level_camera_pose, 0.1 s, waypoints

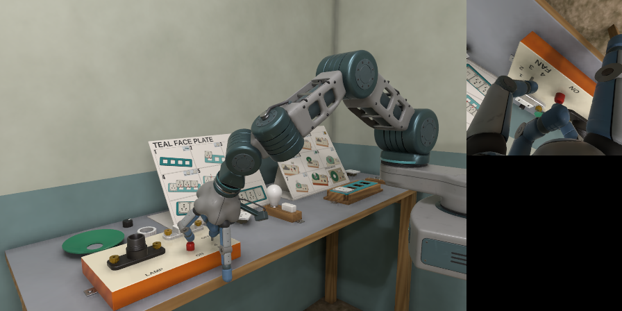R -78 302 734, -37 81 45, -83 -7 -56, 41, tips 0 -28 157, 124 0 138, 0 32 156, 24 0 98. Base. Camera 374, 0 15 99, 100 2 0
R480575434463581545417493444041t500500500i500500500m500500500r500500500 B500500500

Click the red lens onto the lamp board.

R481577434465582545418496444048t500499500i500500499m500506503 B500500501
